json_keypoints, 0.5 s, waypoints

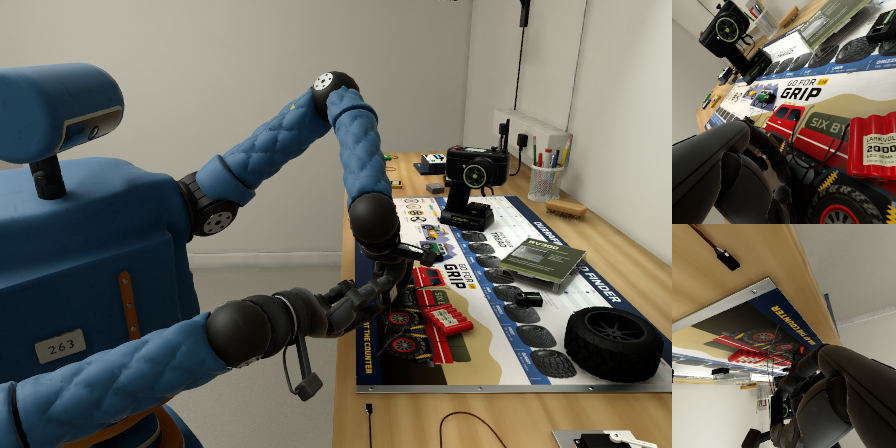R 536 288 1008, 32 90 29, -54 42 -73, 10, tips 12 29 123, 25 65 125, 6 45 63, -14 42 57. L 443 420 905, -13 -3 -99, 35 -94 -2, 0, tips 17 -36 108, 25 -54 110, 6 -45 63, -14 -42 57. Camera 907 -133 1333, -69 63 -37, 68 73 -3
{"right": {"points": [497.6, 180.3, 973.0, 544.0, 282.1, 1018.7, 528.0, 294.8, 997.0], "thumb": [11.7, 28.9, 122.6], "index": [25.2, 65.5, 124.7], "middle": [5.6, 44.8, 63.1], "ring": [-13.5, 42.5, 56.8]}, "left": {"points": [458.2, 423.3, 1023.7, 446.2, 410.9, 904.6, 439.2, 429.6, 905.0], "thumb": [17.5, -36.1, 107.8], "index": [24.5, -53.8, 109.8], "middle": [5.6, -45.1, 63.2], "ring": [-13.5, -42.5, 57.1]}}

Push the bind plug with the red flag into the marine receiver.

{"right": {"points": [497.8, 180.4, 972.8, 541.6, 284.3, 1014.9, 530.9, 292.8, 1000.3], "thumb": [18.8, 52.8, 114.7], "index": [23.3, 40.4, 114.6], "middle": [5.6, 44.8, 63.0], "ring": [-13.3, 41.7, 57.5]}, "left": {"points": [458.2, 423.7, 1021.7, 446.2, 411.0, 902.6, 439.1, 429.9, 903.0], "thumb": [18.0, -38.6, 106.9], "index": [24.5, -51.2, 108.1], "middle": [5.6, -45.1, 63.1], "ring": [-13.4, -42.5, 57.0]}}
